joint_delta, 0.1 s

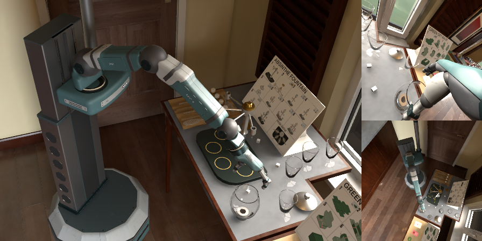R joints 3 61 65 18 0, 796 -26 199, -1 0 -100, 100 -6 -1, 96, tips 15 -16 121, 21 109 122, 4 110 123. Torso joints 706. Base. Camera 1007 -1072 1415, -32 66 -67, 88 47 4

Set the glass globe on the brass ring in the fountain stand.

R520536459497497499t500500500i500500500m500500500
